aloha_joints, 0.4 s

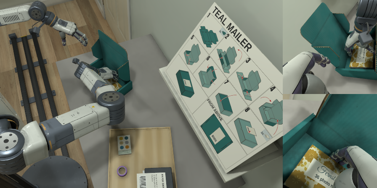R joints 75 8 -107 85 36 -68 95, 560 57 19, 0 0 -100, 100 4 0, 96, tips 15 -10 124, 21 102 125, 4 101 125, -12 101 122, -28 96 107. L joints 42 65 -44 108 88 -52 -20, 537 249 179, 11 -13 -98, -64 75 -18, 96, tips 15 12 123, 23 -105 124, 6 -106 126, -10 -41 66, -21 -39 60. Torso joints 746. Base. Camera 170 -659 1096, 37 41 -83, 74 -67 0
[0.741, 1.133, -0.768, 1.882, 1.528, -0.900, -0.347, 1.00, 0.015, 0.012, 0.123, 0.023, -0.105, 0.124, 0.006, -0.106, 0.126, -0.010, -0.041, 0.066, -0.021, -0.039, 0.060, 1.301, 0.142, -1.876, 1.481, 0.630, -1.180, 1.650, 1.00, 0.015, -0.010, 0.124, 0.021, 0.102, 0.125, 0.004, 0.101, 0.125, -0.012, 0.101, 0.122, -0.028, 0.096, 0.107, 0.746, 0.000, 0.000, 0.000]

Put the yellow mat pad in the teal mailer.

[0.741, 1.133, -0.768, 1.882, 1.528, -0.900, -0.347, 1.00, 0.015, 0.012, 0.123, 0.023, -0.106, 0.124, 0.007, -0.106, 0.126, -0.010, -0.041, 0.066, -0.021, -0.039, 0.060, 1.301, 0.142, -1.875, 1.481, 0.630, -1.181, 1.650, 0.97, 0.015, -0.011, 0.124, 0.021, 0.103, 0.125, 0.004, 0.103, 0.126, -0.013, 0.102, 0.122, -0.027, 0.097, 0.106, 0.746, 0.000, 0.000, 0.000]
